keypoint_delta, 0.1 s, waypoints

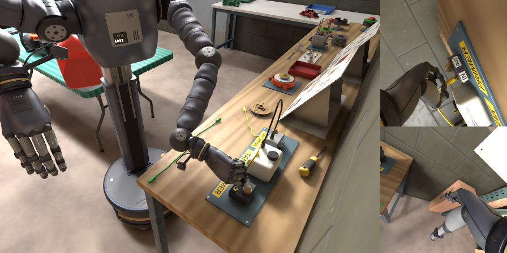R -295 354 351, 0 100 0, 56 0 -83, 96, tips 15 -12 123, 21 106 124, 4 106 125, -13 107 122, -28 104 102. L 173 545 452, 93 28 22, -22 -5 98, 0, tips 18 -38 107, 20 -53 109, 7 -45 63, -10 -43 56, -22 -42 51. Base. Camera 626, 0 63 77, 100 0 0

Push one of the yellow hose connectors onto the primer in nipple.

R501502499499499500499499500 L498522502500502500499502500t500488493i502512492m500501501r500500500l500500500 B500500500
